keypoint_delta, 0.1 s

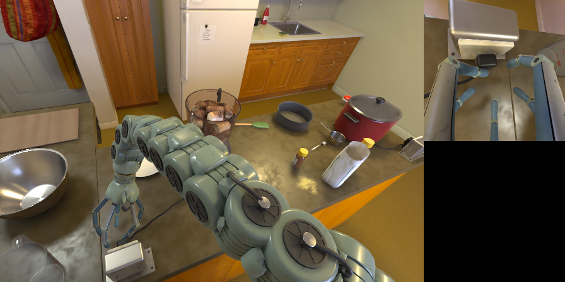R -239 711 263, -14 86 -49, -86 14 49, 71, tips 0 -30 188, 46 -15 191, 28 39 191, -28 39 191, -46 -15 191. Camera 755, 7 70 71, 100 -10 0

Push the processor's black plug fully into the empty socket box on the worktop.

R501501484521495484479505512t500461505i500500500m500500500r500500500l500500500
